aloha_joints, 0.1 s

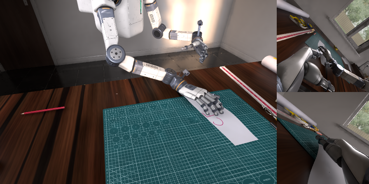R joints 27 27 -57 70 134 47 -76, 582 -197 -25, 58 -13 -80, 78 -21 60, 11, tips 69 88 87, 29 110 120, 6 117 127, -18 110 121, -42 93 104. L joints 8 17 -1 85 98 -71 5, 416 56 115, -30 -95 -11, -95 29 7, 96, tips 15 12 123, 21 -106 124, 4 -106 125, -13 -107 122, -28 -104 102. Torso joints 541. Camera 621 -765 447, -46 66 -59, 84 55 -3
[0.132, 0.300, -0.018, 1.482, 1.715, -1.245, 0.082, 1.00, 0.015, 0.012, 0.123, 0.021, -0.106, 0.124, 0.004, -0.106, 0.125, -0.013, -0.107, 0.122, -0.028, -0.104, 0.102, 0.477, 0.472, -0.994, 1.220, 2.335, 0.820, -1.318, 0.11, 0.069, 0.088, 0.087, 0.029, 0.110, 0.120, 0.006, 0.117, 0.127, -0.018, 0.110, 0.121, -0.042, 0.093, 0.104, 0.541]

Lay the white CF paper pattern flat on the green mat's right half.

[0.133, 0.300, -0.019, 1.481, 1.715, -1.245, 0.082, 1.00, 0.015, 0.012, 0.123, 0.021, -0.106, 0.124, 0.004, -0.106, 0.125, -0.013, -0.107, 0.122, -0.028, -0.104, 0.102, 0.449, 0.522, -0.978, 1.249, 2.330, 0.811, -1.295, 0.11, 0.069, 0.087, 0.087, 0.029, 0.109, 0.120, 0.006, 0.116, 0.127, -0.019, 0.108, 0.121, -0.042, 0.094, 0.104, 0.540]
